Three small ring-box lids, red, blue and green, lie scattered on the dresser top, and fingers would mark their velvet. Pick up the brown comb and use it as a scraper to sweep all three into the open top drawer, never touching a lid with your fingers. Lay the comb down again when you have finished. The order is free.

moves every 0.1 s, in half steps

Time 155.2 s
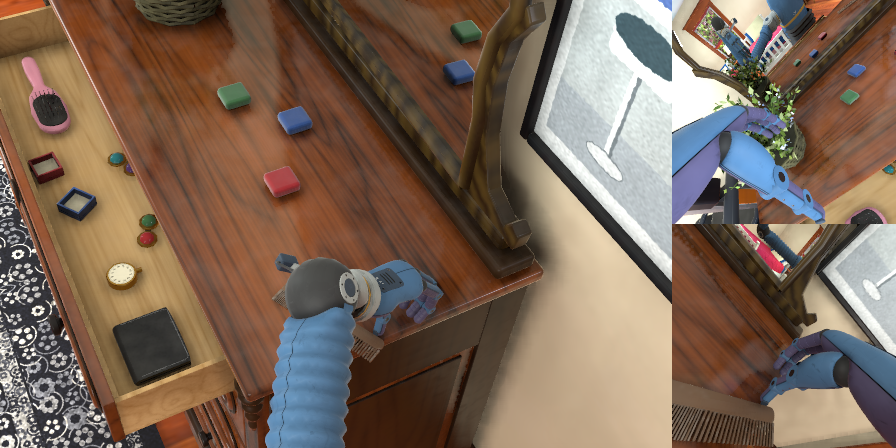C551 R531763424517598512580479556037t515517645i523568642m506568643r490569637e485739285 L406705565500600500411500454116t515527639i523389642m506389642r489388637e306745552

R462498435500520500500
R456500437500520500500t500497499
R453500443500520500500
R458496454498518501500t500499500
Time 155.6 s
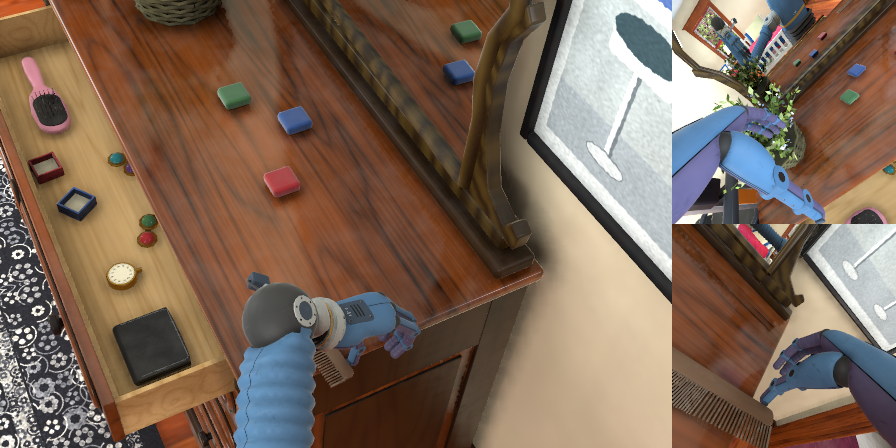C551 R522764412519598510587478544038t515515644i523568642m506568643r490569637e482739275 L406706565500600500411500454116t515527639i523389642m506389642r489388637e306745552

R467492468498514501500t500499500
R480480483t499500500
R489468496500502503500t500501500
R483470514497500508500
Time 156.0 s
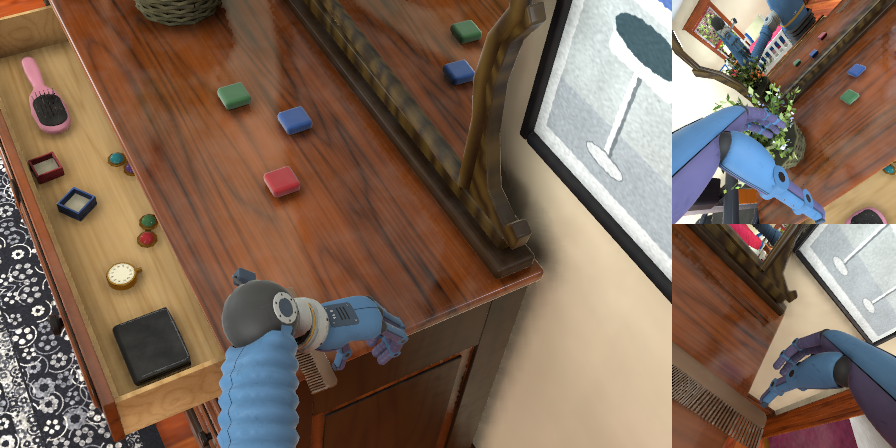C551 R518760410518598509590480540038t515515644i523568642m506568643r490569637e482737273 L406705565500600500411500454116t515527639i523389642m506389642r489388637e306745552

R471482531493500514500
R458494547490500519500
R455498555490500522500
R461498547492500518500
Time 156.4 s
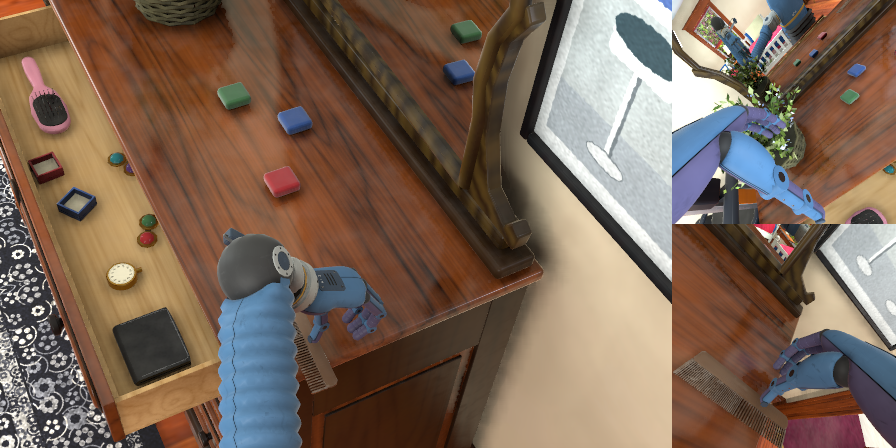C551 R510759418506600503591494541038t515515644i523568642m506568643r490569637e485735285 L407706565500600500411500454116t515527639i523389642m506389642r489388637e306745552

R472498529495500512500
R484498512
hold
R500498497500500500500 L499494496
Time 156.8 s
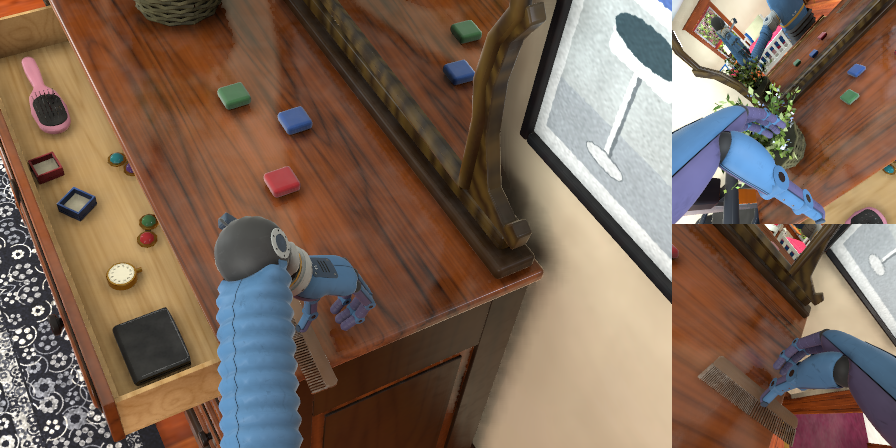C551 R506759423500600500591500541038t515515644i523568642m506568643r490569637e486734291 L406705565500600500411500454116t515527639i523389642m506389642r489388637e306745552

hold
hold
R499496498
R497498497 L499496496
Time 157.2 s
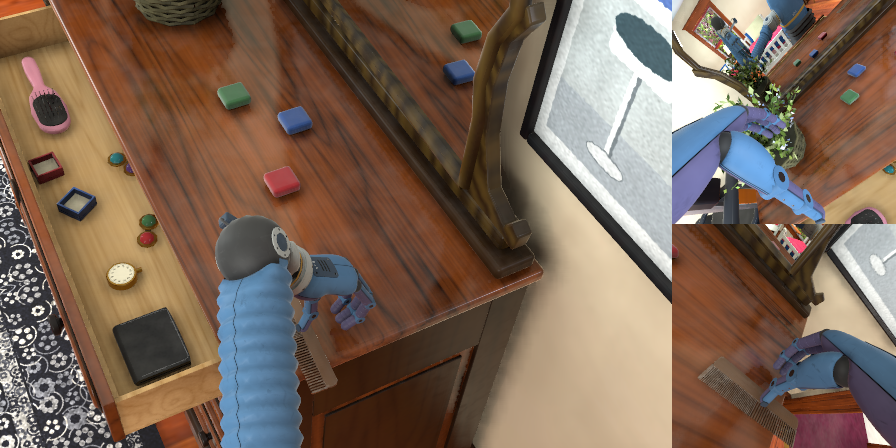C551 R506759423500600500591500541038t515515644i523568642m506568643r490569637e486734291 L406705565500600500411500454116t515527639i523389642m506389642r489388637e306745552

R498506494
R498516494
R498520494
R498518494
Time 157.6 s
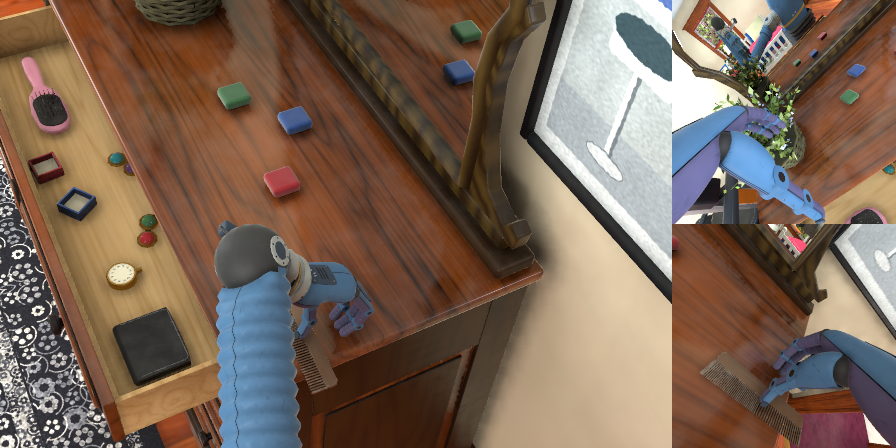C551 R506763422500600500591500541038t515515644i523568642m506568643r490569637e486736290 L406706565500600500411500454116t515527639i523389642m506389642r489388637e306745552

R498510494
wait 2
Rt499499500
L500496497
R502500493
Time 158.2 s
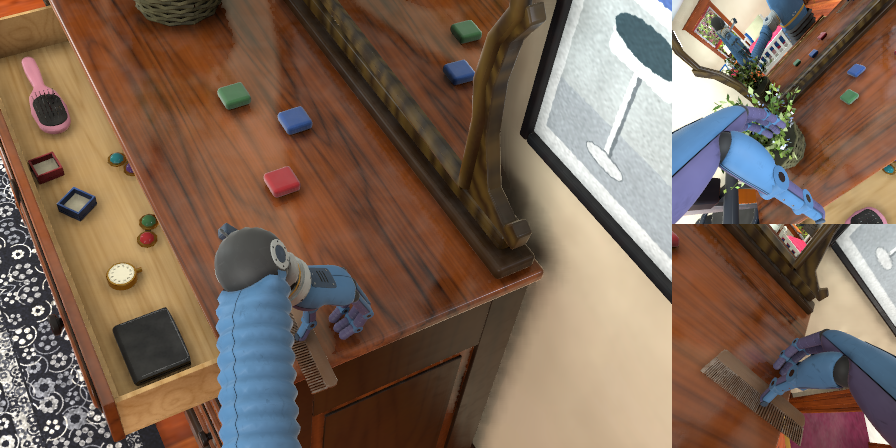C551 R506764422500600500591500541038t515515644i523568642m506568643r490569637e486736290 L406706565500600500411500454116t515527639i523389642m506389642r489388637e306745552

R507502486t499499500
R511502480t499499500
R514502477
R511502482
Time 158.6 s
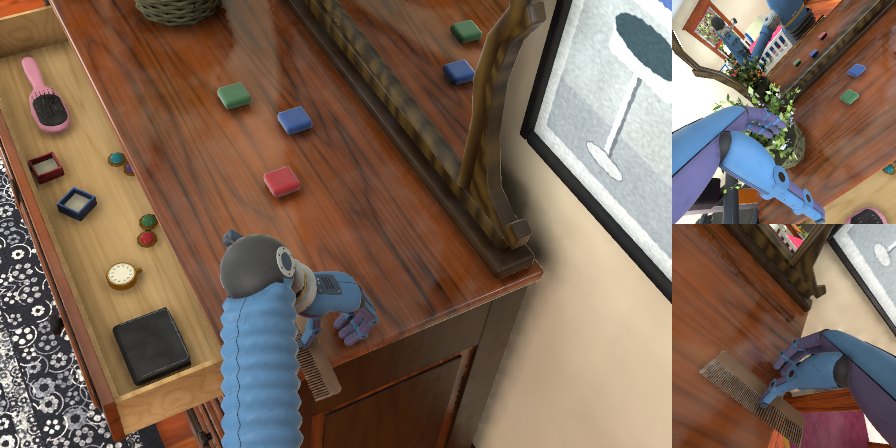C551 R508764419500600500591500540040t515514644i523568642m506568643r490569637e485736287 L406706565500600500411500454116t515527639i523389642m506389642r489388637e306745552

hold
R502502496
Rt499501500
Rt499502500
hold
R499500496
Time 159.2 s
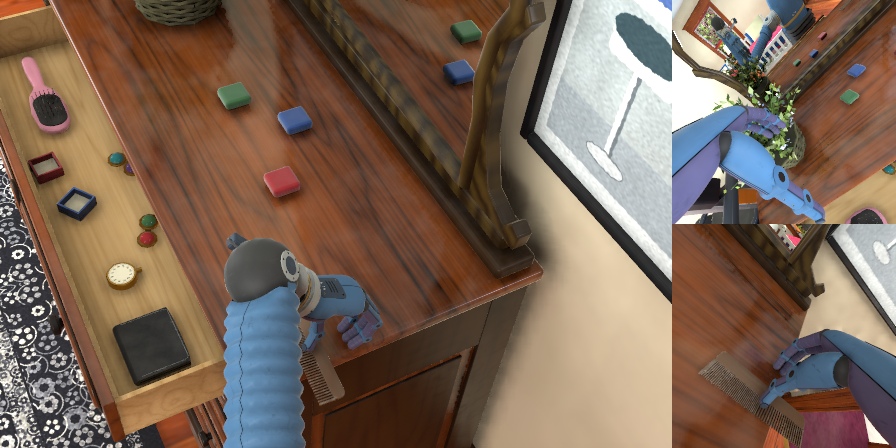C551 R509764418500600500591500541039t515514644i523568642m506568643r490569637e485736286 L406706565500600500411500454116t515527639i523389642m506389642r489388637e306745552

R500490494500500500500t500502500
R501482492498500501500t500502500
R506482476497500505500
R512490458495500512500t500499500
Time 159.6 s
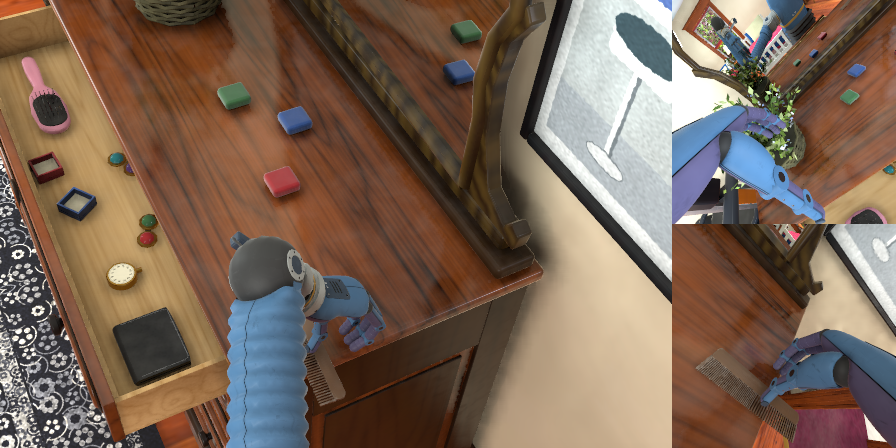C551 R509762415497600498591504540037t515516644i523568642m506568643r490569637e485735285 L407706565500600500411500455116t515527639i523389642m506389642r489388637e306745552

R515498444493500519500
R518502442491502521500
R515504456488502526500 L500496497
R510508475485500532500
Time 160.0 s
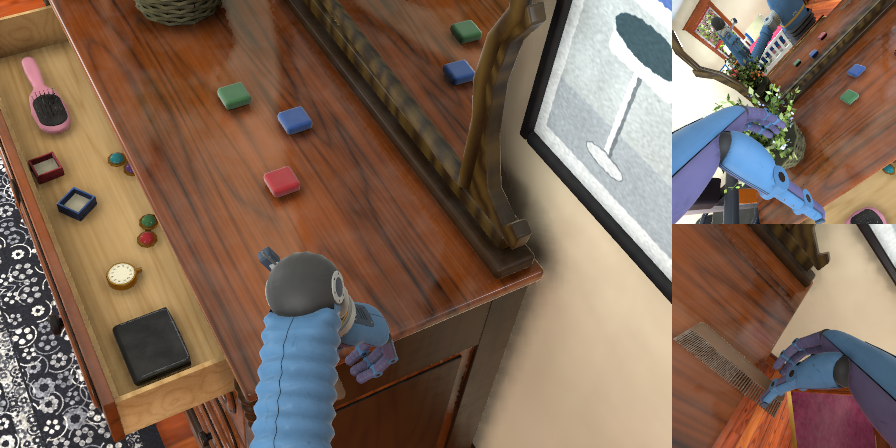C551 R512763404479597491589523539038t514515644i523568642m506568643r490569637e484735279 L406705565500600500411500454116t515527639i523389642m506389642r489388637e306745552

R508512491485500534500
R505512496485500534500 L499498498
R503512497485500534500
R499510498485500534500
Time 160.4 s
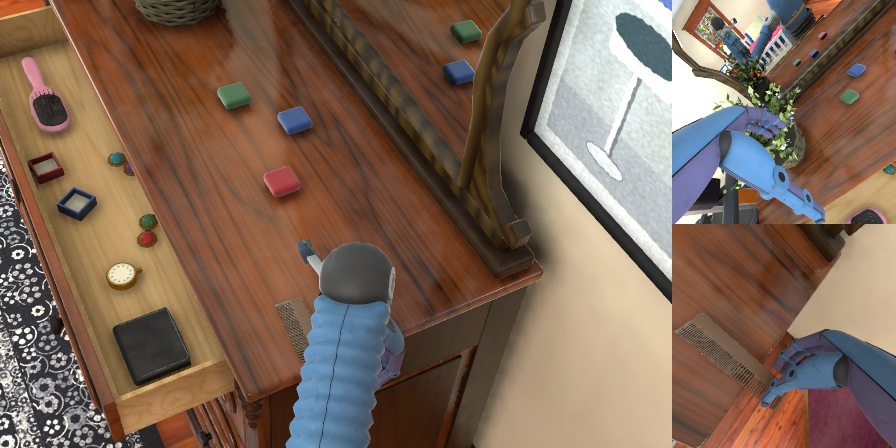C551 R512765403458589482582546535038t514515644i523568642m506568643r490569637e485735287 L406706565500600500411500455116t515527639i523389642m506389642r489388637e306745552

R492508494487500527500 L499494496
R487506491492500518500
R488502492495500510500
hold
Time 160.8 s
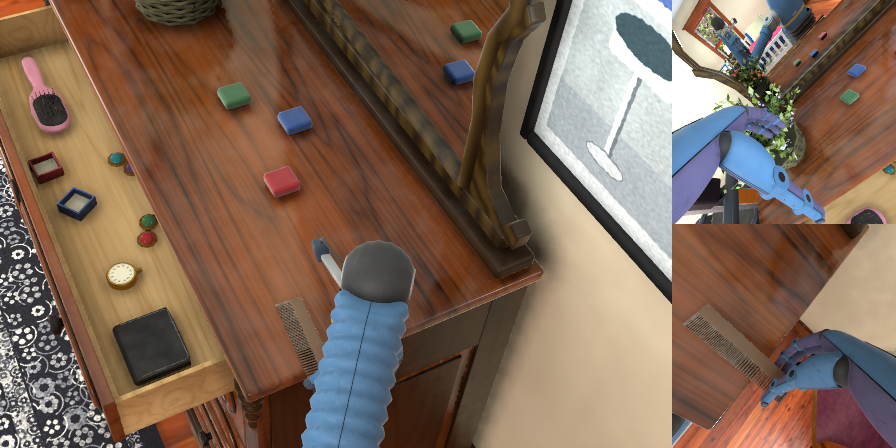C551 R509767402445580476573560531038t514515644i523568642m506568643r490569637e486737290 L406705565500600500411500454116t515527639i523389642m506389642r489388637e306745552

R499496498 L499496496
hold
hold
Rt500504500i500497500m500496499r500497500
Rt500505500i500495500m500494499r500495500
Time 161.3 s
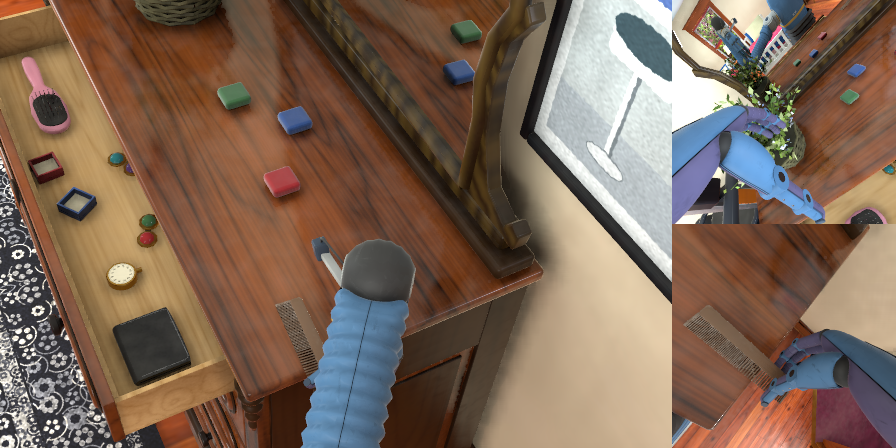C551 R509767402445580476573560531035t514517644i523566642m506566642r490567637e486736291 L406706565500600500411500454116t515527639i523389642m506389642r489388637e306745552

Rt500505500i500495500r500495500
Rt500505500i500495500m500495500r500495500
Rt500505500i500495500m500496500r500495500
Rt500505500i500495500m500496500r500495500
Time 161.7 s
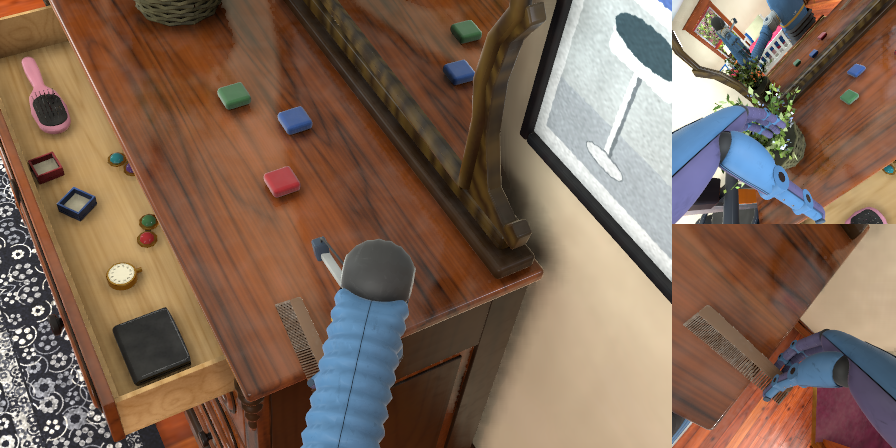C551 R509767402445580476573560531022t515523644i523560642m506559642r490560637e486736291 L406706565500600500411500454116t515527639i523389642m506389642r489388637e306745552

Rt500505500i500495500m500496500r500495500
Rt501500500i500495500m500496500r500495500
Rt500499500i500495500m500496500r500495500
Ri500495500m500496500r500495500
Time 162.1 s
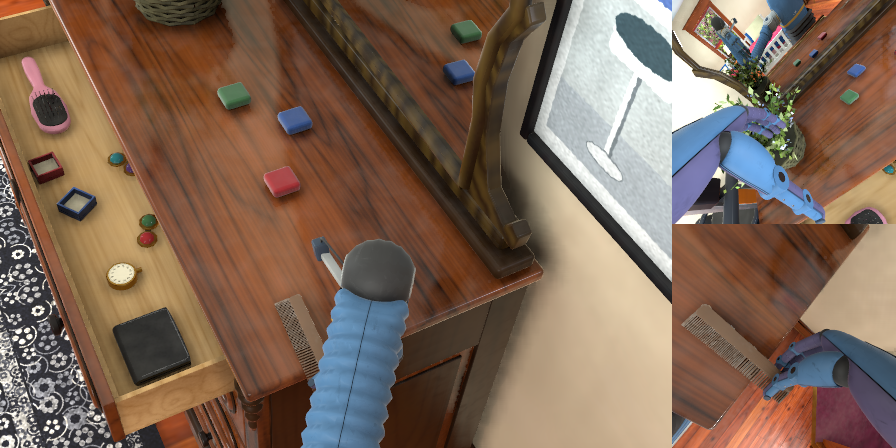C551 R509766402445580476573560531016t515523644i523553642m506554642r490555638e486736291 L406706565500600500411500454116t515527639i523389642m506389642r489388637e306745552

Ri500495500m500496500r500495500
Ri500495500m500496500r500494500
Ri500495500m500496500r500494500
Ri500495500m500496500r500495499
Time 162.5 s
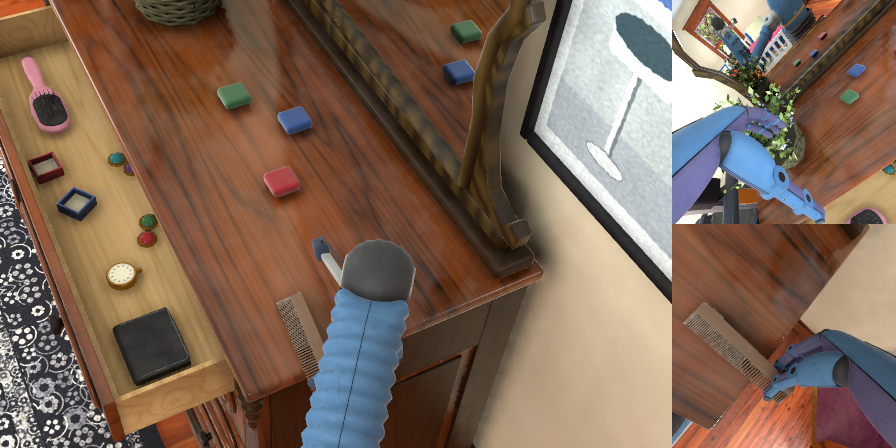C551 R509766402445580476573560531011t515523644i523547642m506549642r490548638e486736291 L406706565500600500411500454116t515527639i523389642m506389642r489388637e306745552

Rm500496500
Rt500504500i499499499m500501500
Rt501510500i499497498m500500499
Rt501517500i498494496m500499498r500498499
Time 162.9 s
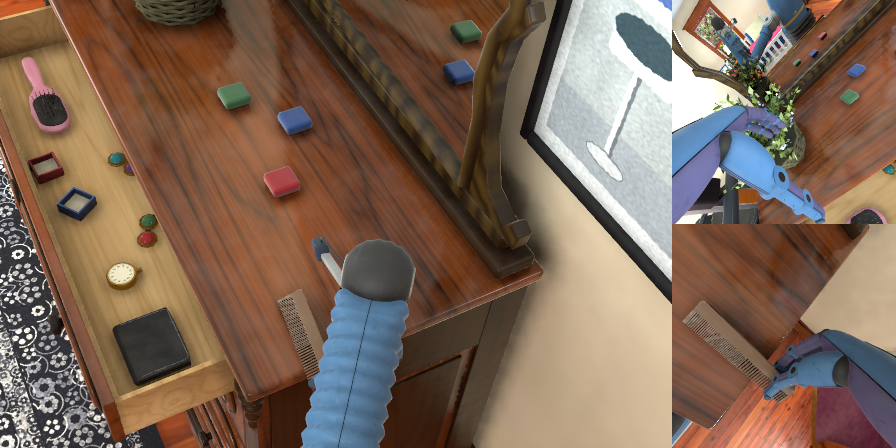C551 R509766402445580476573560531006t515525644i522544641m506548641r489547638e486736291 L406706565500600500411500454116t515527639i523389642m506389642r489388637e306745552

R500490497t501517500m500497498e501490504
R500476497t501516499i498493497m500496499e501468502
R498458501503500497500t501515499r500496498e502456506
R498442510503498495500i498490496
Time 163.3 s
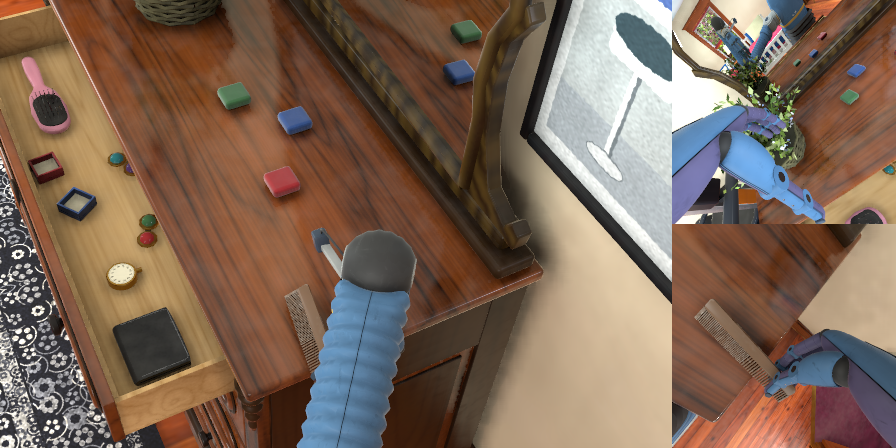C551 R509762403445580476574560532003t515528644i522545642m506546641r489546637e486731290 L407706565500600500411500454116t515527639i523389642m506389642r489388637e306745552

R497444527507498486500t501515499i498489495m500497499
R496462551510496475500m500497499r501498500
R495478568514494470500 L499496498
R493486575514494467500
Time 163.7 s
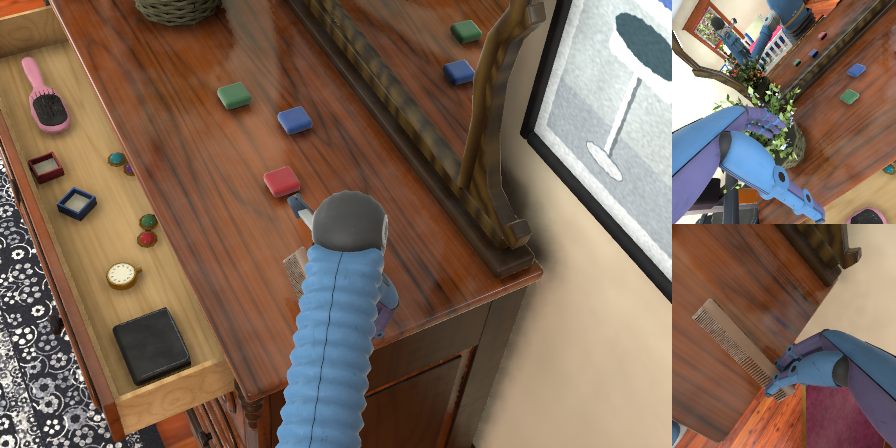C551 R509754415462590481582543539002t515528644i523544642m506545641r490546638e487726296 L406706565500600500411500454116t515527639i523389642m506389642r489388637e306745552

R493488575515496466500
R492490576518496466500
R492490576518498466500
R492490576518498466500
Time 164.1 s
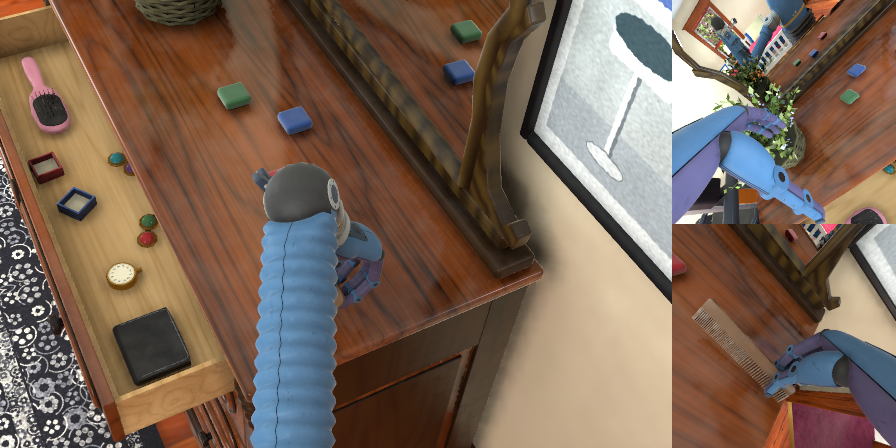C551 R510753432486599491588517544002t515528644i523544642m506545641r490546638e488724304 L406705565500600500411500454116t515527639i523389642m506389642r489388637e306745552

R492492576518496466500 L499496496
R492494576518496466500
R492494576520498465500
R492494576520498465500
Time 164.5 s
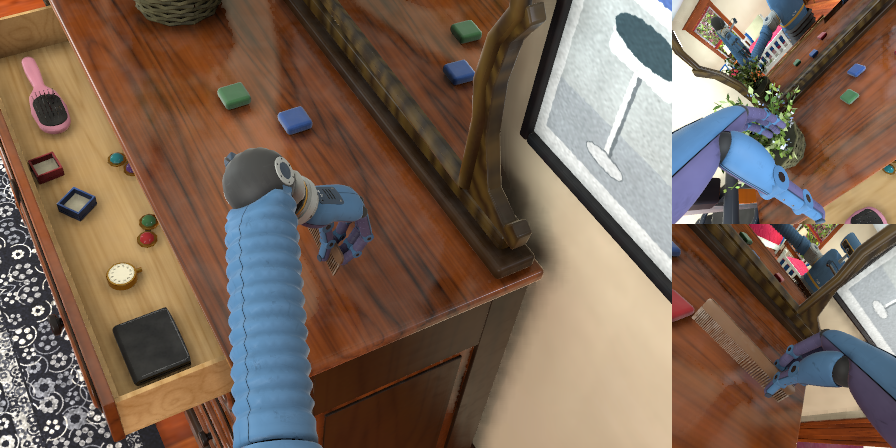C551 R510752450511599504588489546002t515528644i523544642m506545641r490546638e488723313 L406706565500600500411500454116t515527639i523389642m506389642r489388637e306745552

R490496574518496466500
R490498574518496466500
R492502573519498467500
R493506572519498467500
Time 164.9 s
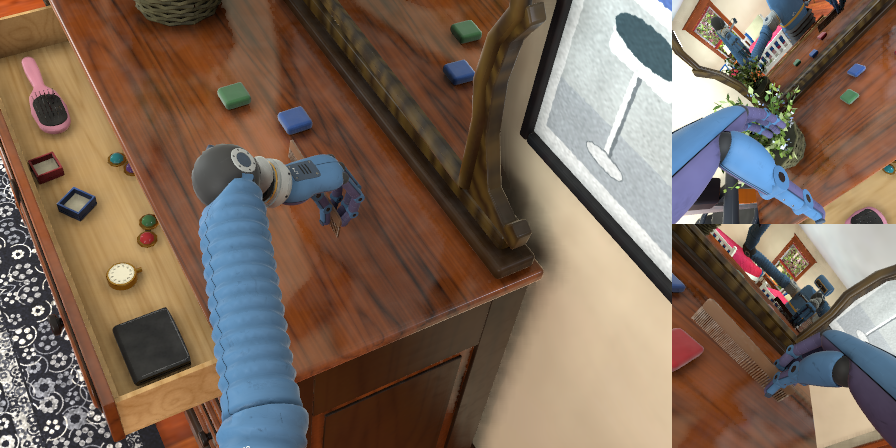C551 R510752467534593516581462545002t515528644i523544642m506545641r490546638e488725323 L406706565500600500411500454116t515527639i523389642m506389642r489388637e306745552

R494506563518498471500
R495504546513498478500
R497500527508498485500
hold
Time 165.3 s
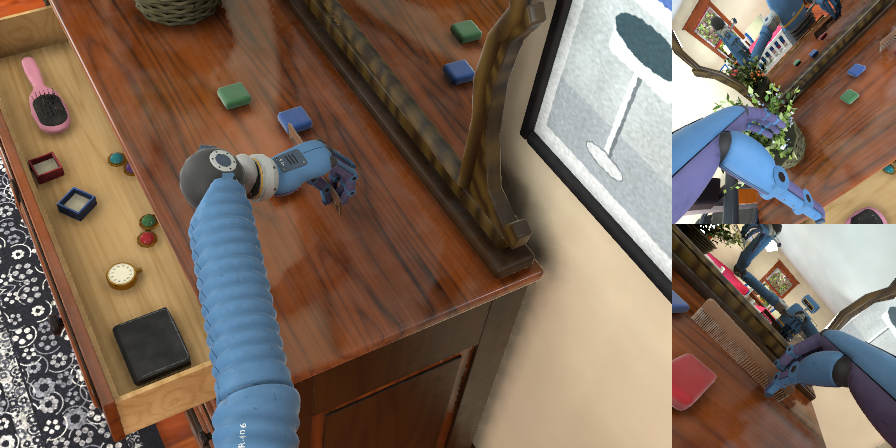C551 R510753477547585523574448543002t515528644i523544642m506545641r490546638e487728330 L406706565500600500411500454116t515527639i523389642m506389642r489388637e306745552

hold
hold
L500496497
R499500498
R500512500499500498500
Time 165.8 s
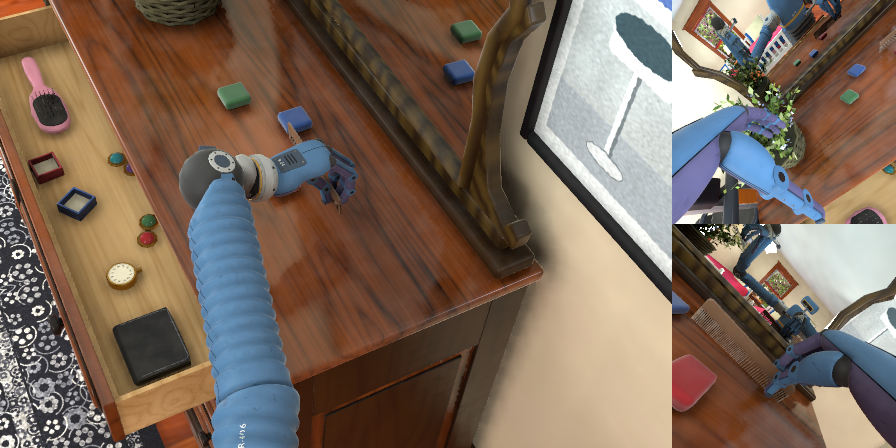C551 R510754477547585524574448543002t515528644i523544642m506545641r490546638e487728330 L406706565500600500411500454116t515527639i523389642m506389642r489388637e306745552

R497526500496500495500
R489532494495500494500
R478528487495500494500
R456514474
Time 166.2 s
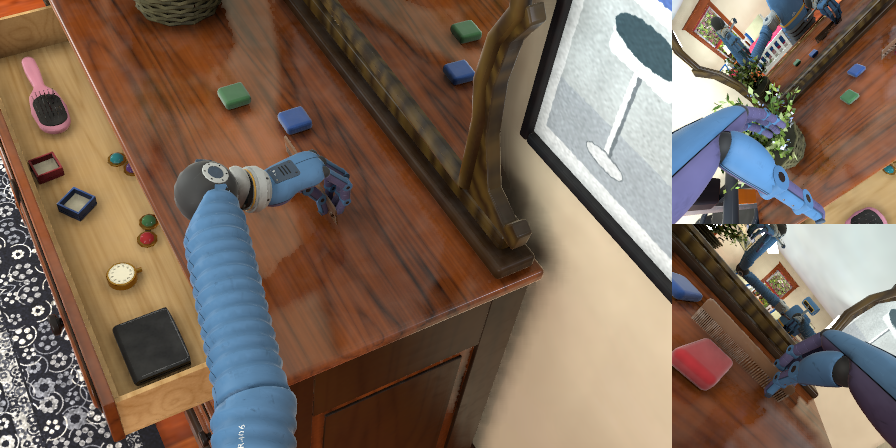C551 R508759476549584521572447544002t515528644i523544642m506545641r490546638e487730331 L407706565500600500411500454116t515527639i523389642m506389642r489388637e306745552

R436502463
R424496455
R420498453
R418498454
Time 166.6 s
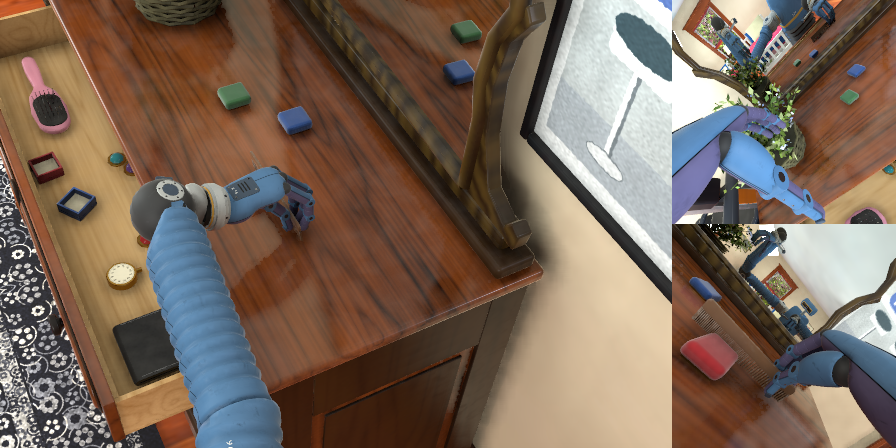C551 R493761468551584521571446545002t515528644i523544642m506545641r490546638e487730327 L406705565500600500411500454116t515527639i523389642m506389642r489388637e306745552

R417498453i497489495m500496498e500510494
R417496453e498484501
R420496453e497438505
R426494458e497422505
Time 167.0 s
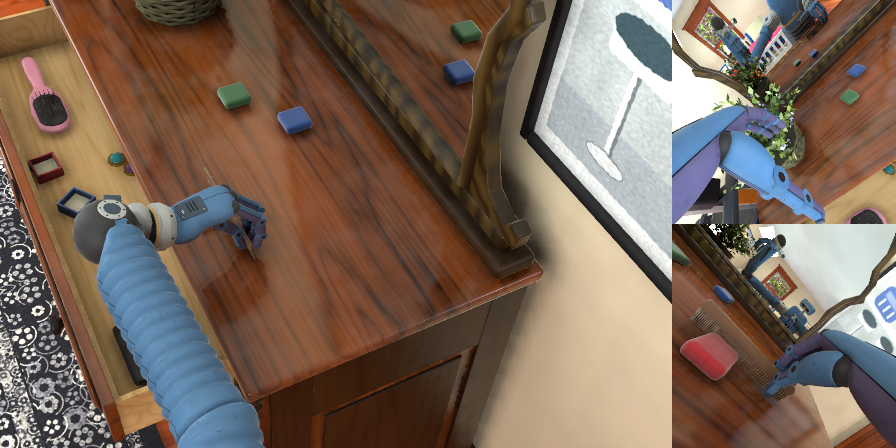C551 R476761458551584521571446545002t515527644i524544642m507545641r490546638e487725325 L407706565500600500411500454116t515527639i523389642m506389642r489388637e306745552

R436496463e494432511
R450498469e492440512
R459496474e489436515
R462494477e488436516
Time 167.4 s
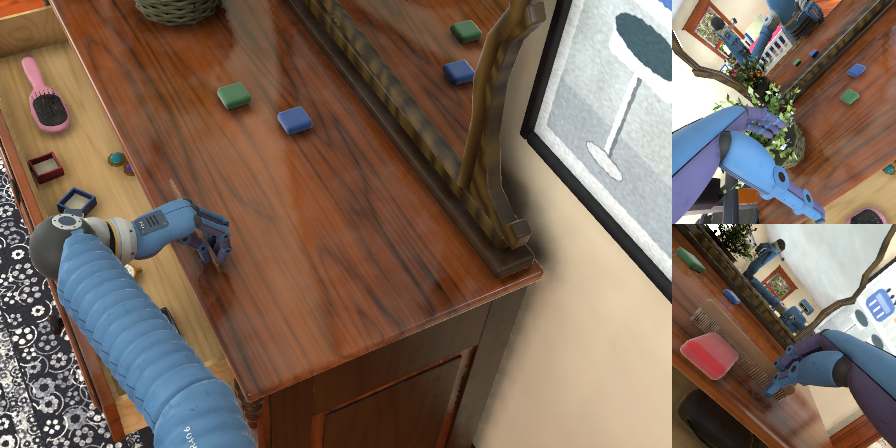C551 R465761453551584521571446545002t515527644i524544642m507545641r490546638e486710326 L406706565500600500411500454116t515527639i523389642m506389642r489388637e306745552

R463492479e488442516
R471482482e485440513
R481468487e488450505
R500456503500502500500
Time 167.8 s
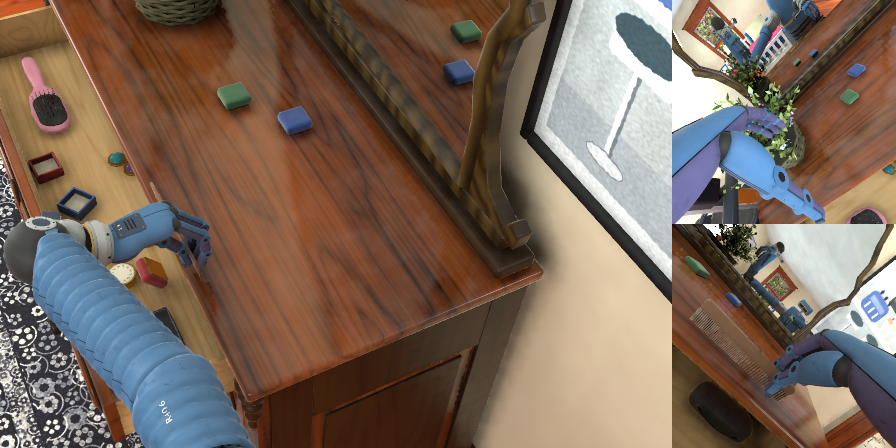C551 R458758449550584521571446545002t515527644i524544642m507545641r490546638e483697327 L406706565500600500411500454116t515527639i523389642m506389642r489388637e307745552

R520456520500504500500
R542472543498506501500
R561486561500508500500
R573494572500510500500
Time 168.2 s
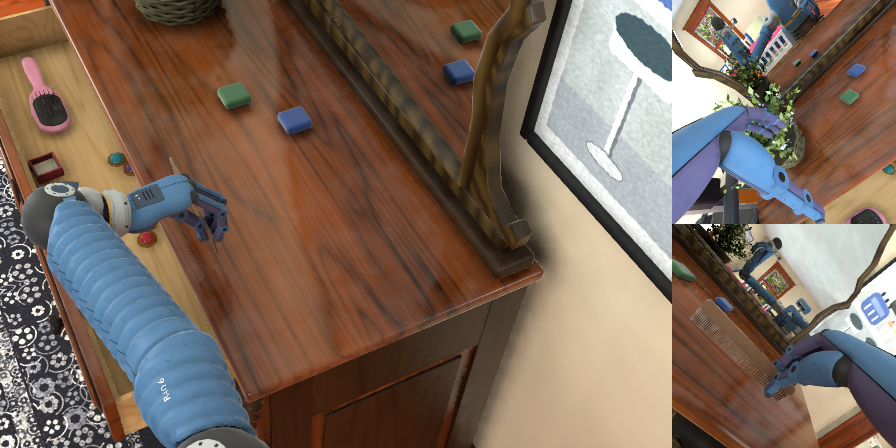C551 R467752457551584518573447542002t515527644i524544642m507545641r490546638e482695331 L406706565500600500411500454116t515527639i523389642m506389642r489388637e306745552

R577496576502510499500
R578494578502510499500
R578496581502510499500
R578496581502512499500
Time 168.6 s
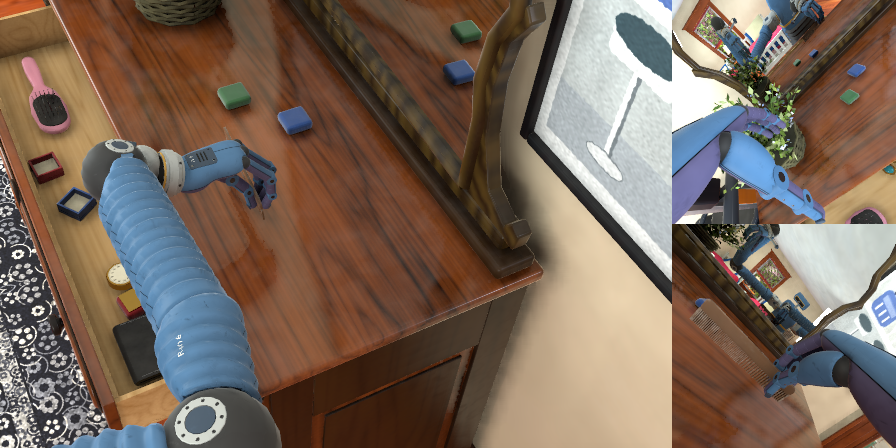C551 R483752474552584514577447536002t515527644i524544642m507545641r490546638e480697343 L406706565500600500411500454116t515527639i523389642m506389642r489388637e306745552

R578498581502510499500
R579498579502510499500
R579500579502510499500
R573502575502510499500
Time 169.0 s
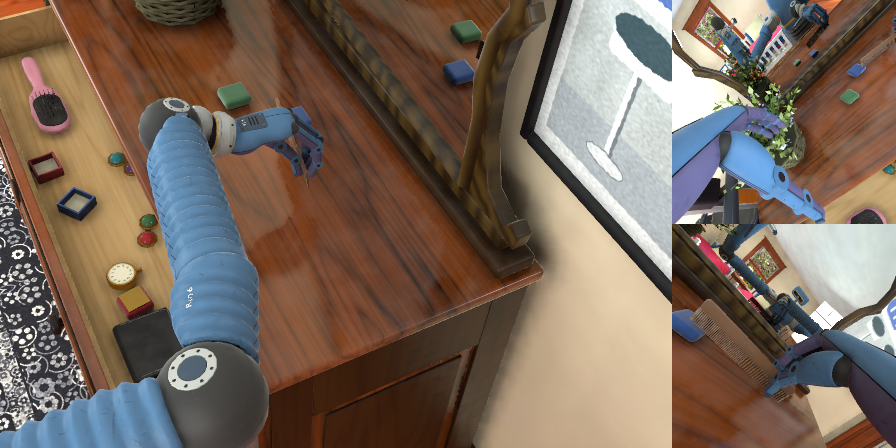C551 R500752492553584509580447530002t515527644i524544642m507545641r490546638e476700358 L406706565500600500411500454116t515527639i523389642m506389642r489388637e306745552

R562502565503508497500t502516499i496489494r500497498
R546500547503506497500
R531498529
R515498514502502499500
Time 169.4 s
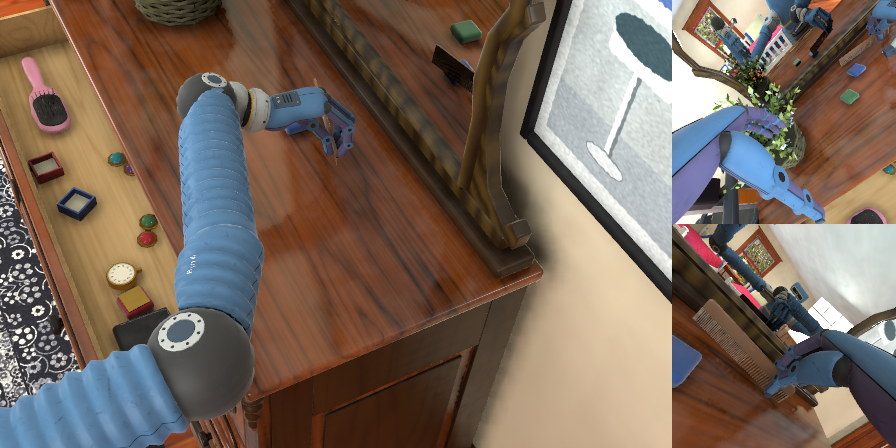C551 R511753503553584507581447525002t516527644i523544642m507545641r490545637e472703368 L406706565500600500411500454116t515527639i523389642m506389642r489388637e306744552

Rr500499500
hold
hold
R502512499500498500500
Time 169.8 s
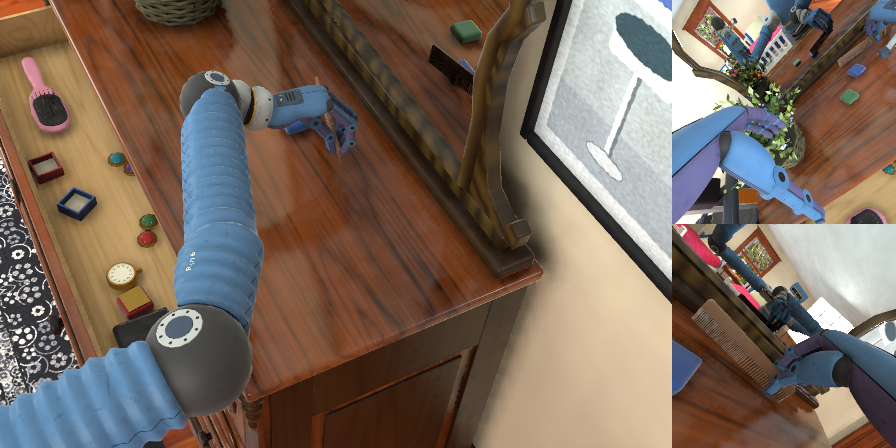C551 R512753503554584507581446525002t516527644i523544642m507545641r490546638e472703370 L406706565500600500411500454116t515527639i523389642m506389642r489388637e306744552

R500526500500496500500e502532509
R493532498500496500500
R479526494502496499500
R454512487
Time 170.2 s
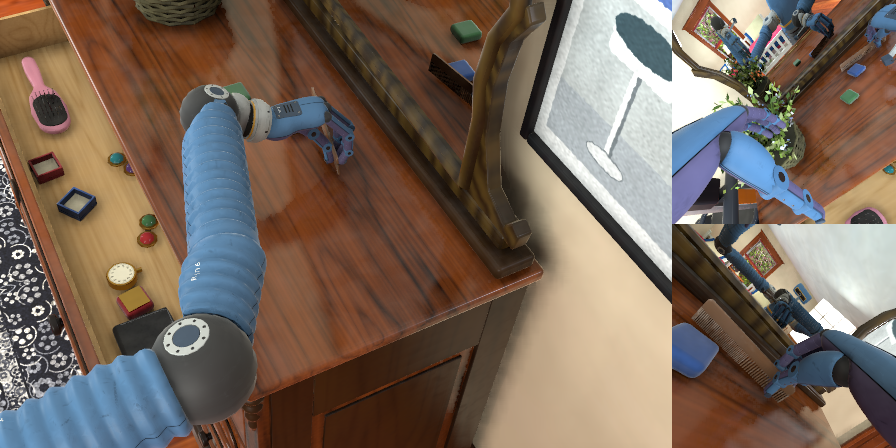C551 R511759504554584508580446527002t516527644i523544642m507545641r490546638e473707369 L407706565500600500411500454116t515527639i523389642m506389642r489388637e307745552

R431502478500498500500
R417494474
R411496474
R410496475
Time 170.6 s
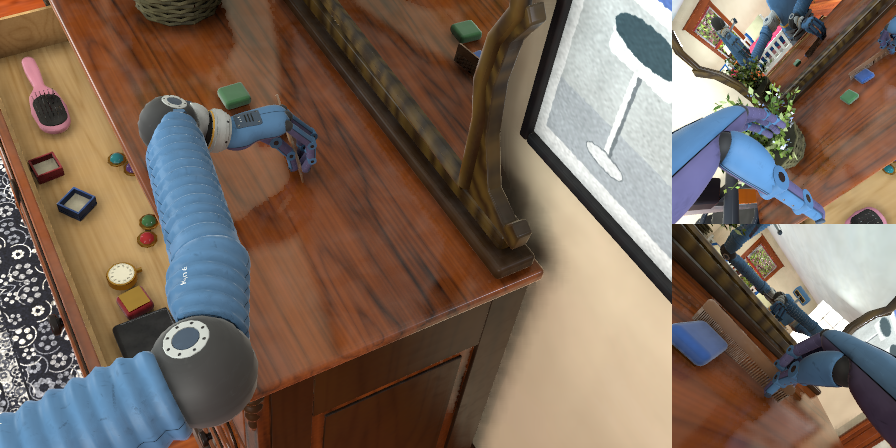C551 R494761499554584509579446528002t516527644i523544642m507545641r490546638e473705367 L406705565500600500411500454116t515527639i523389642m506389642r489388637e307745552

R411496474
R410496472
R408498474t500516499i497488494r500498499e493506517
R408496474e484484524
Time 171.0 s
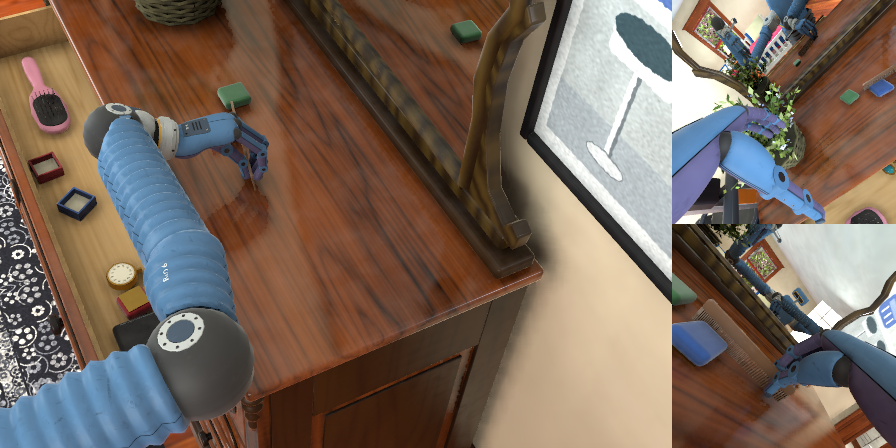C551 R475760494554584509579446528002t515527644i523544642m507545641r490546638e472703368 L406706565500600500411500454116t515527639i523389642m506389642r489388637e307745552

R411498474e474462531
R410492475e464438534
R407498472e463450537
R410496472e468462533
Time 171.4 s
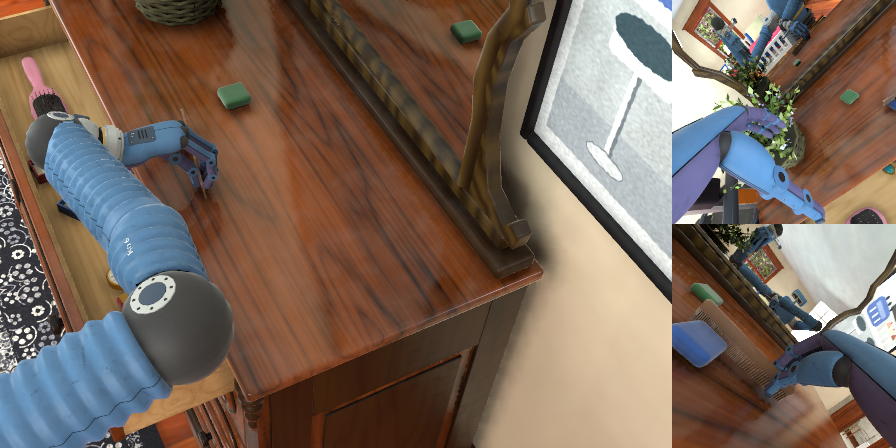C551 R456761489554584509579446528002t515527644i524544642m507545641r490546638e467692373 L406706565500600500411500454116t515527639i523389642m506389642r489388637e307745552

R414494474e468472536
R427496476e473486534
R440496480e482502529
R450496485e496526522
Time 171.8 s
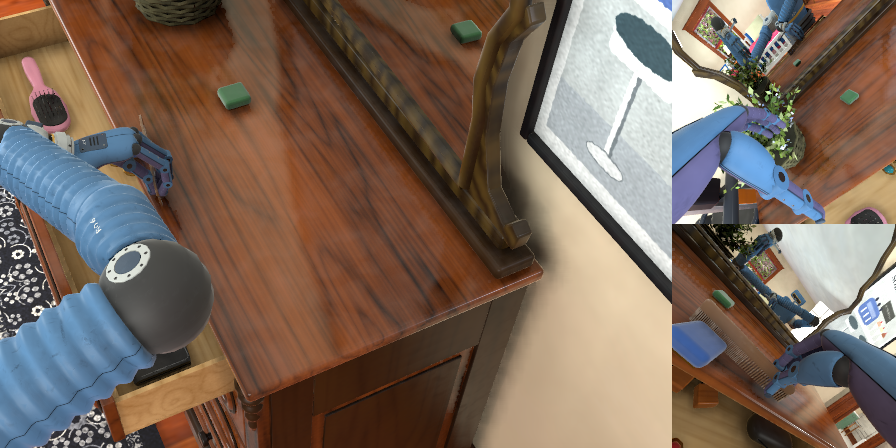C551 R440761485554584509579446528002t515527644i524544642m507545641r490546638e462687378 L406705565500600500411500454116t515527639i523389642m506389642r489388637e307744552

R460494487e506542516
R470480489e504526510
R485460495e495500507
R504456507
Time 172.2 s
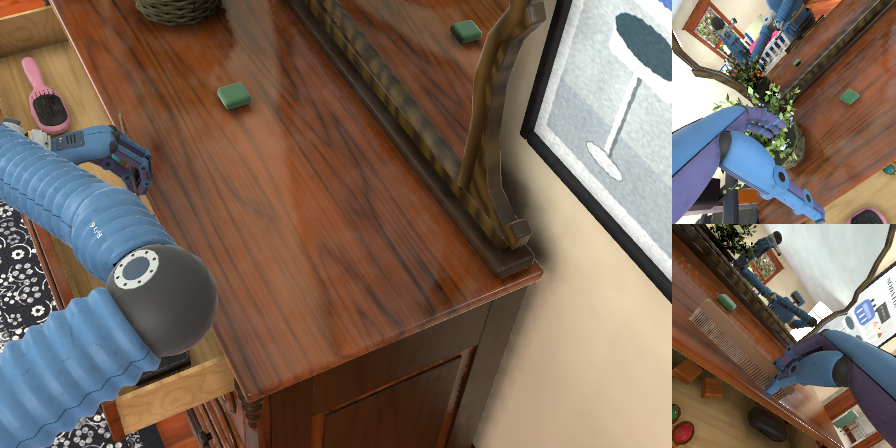C551 R434757483554584509580446528002t515527644i524544642m507545641r490546638e462691380 L407706565500600500411500454116t515527639i523389642m506389642r489388637e307745552

R525460520
R551476538
R570488553
R581494562i495487493m499496497r500497499e500524513
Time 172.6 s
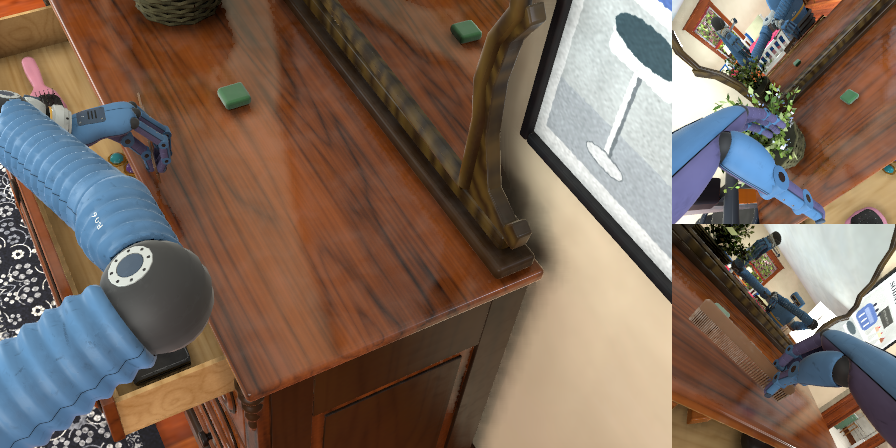C551 R443752491554584508580447528002t515527644i524544642m507545641r490546638e462689379 L406706565500600500411500454116t515527639i523389642m506389642r489388637e307745552

R585496567e513566515
R586496569e514580519
R590500567e501560523
R589496569e495554528
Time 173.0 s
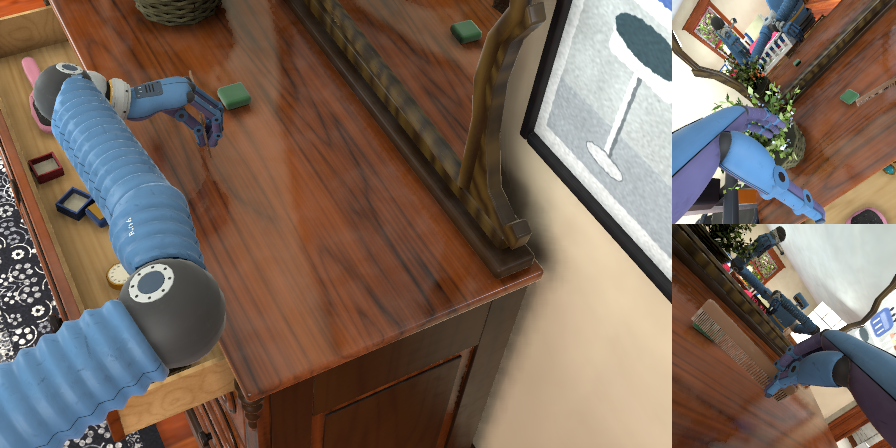C551 R460752504553584507580447528002t515527644i523544642m506545640r489546638e464700382 L407706565500600500411500454116t515527639i523389642m506389642r489388637e307745552

R585500567e493564532
R579502561e488550535
R571504555e482534534
R552502542
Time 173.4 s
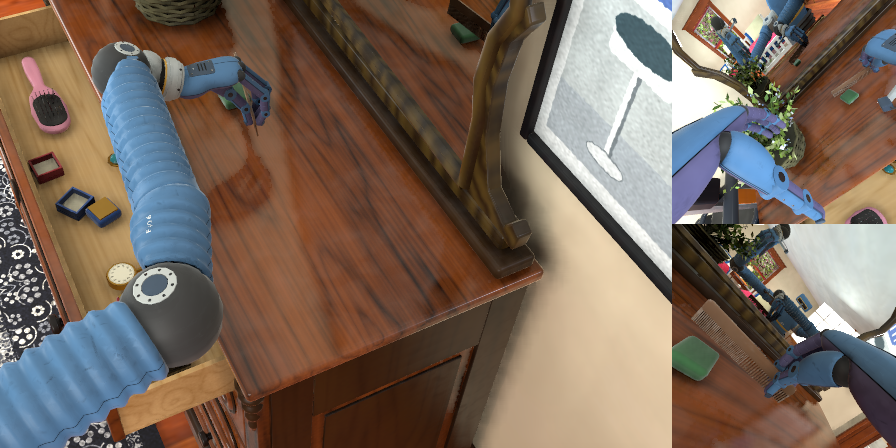C551 R479753520553584507580447528002t515527644i523544642m506545640r489546638e462709387 L407706565500600500411500454116t515527639i523389642m506389642r489388637e307745552

R535496525
R516498510
hold
hold
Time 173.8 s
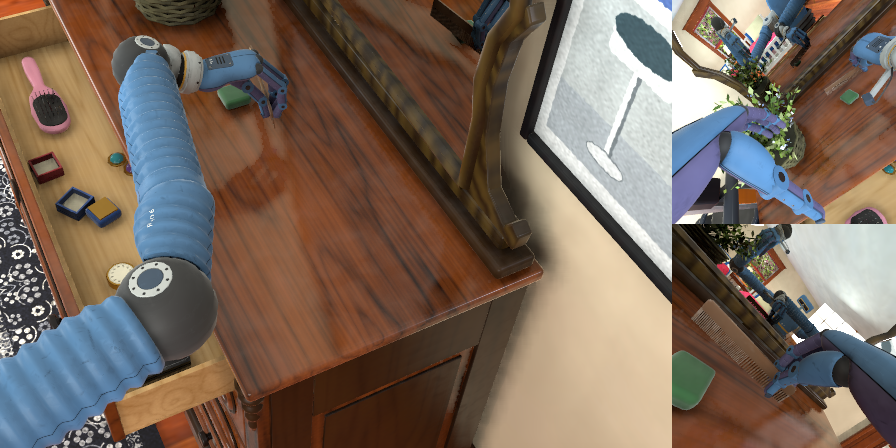C551 R484753523554584508580447528002t515527644i523544642m506545640r489546638e461709389 L406706565500600500411500454116t515527639i523389642m506389642r489388637e307744552

hold
R499510498
R499526498501502502500
R490532495
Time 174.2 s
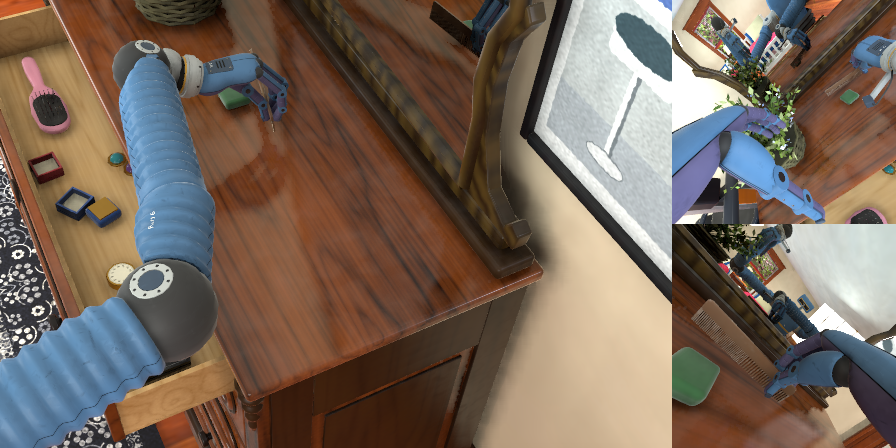C551 R484755523554584508580446528002t515527644i523544642m506545640r489546638e461711390 L406706565500600500411500454116t515527639i523389642m506389642r489388637e307744552

R477526491
R453512485502500499500
R429502479e494512511
R414496474
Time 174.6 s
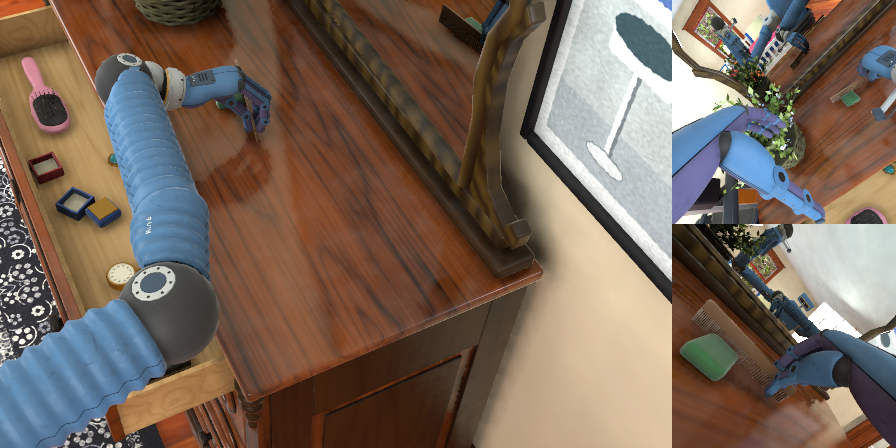C551 R477761522554584509580446527002t515527644i523544642m506545640r489545638e461712390 L407706565500600500411500454116t515527639i523389642m506389642r489388637e307744552

R410498472
R410494472
R410496472
R410496472e483506523
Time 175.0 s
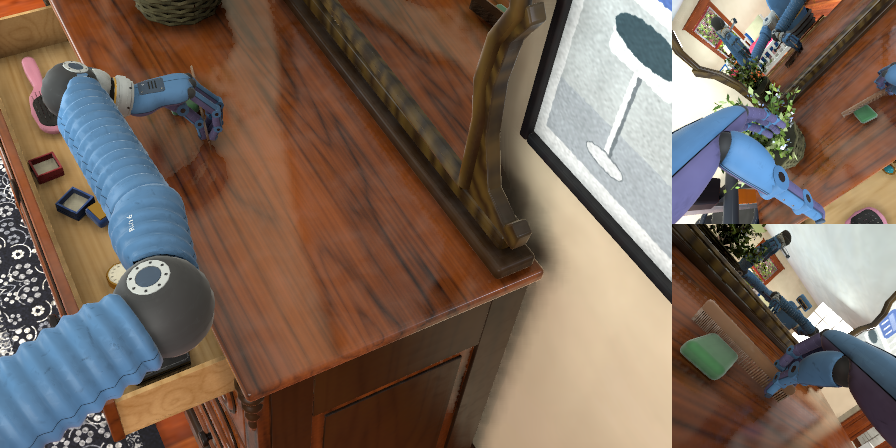C551 R456761516554584509580446527002t515527644i523544642m506545640r489545638e459711392 L406706565500600500411500454116t515527639i523389642m506389642r489388637e307745552

R410496472e480512528
R412496475e477510531
R419496477e478506527
R435496480m500497498r501497498e478506527
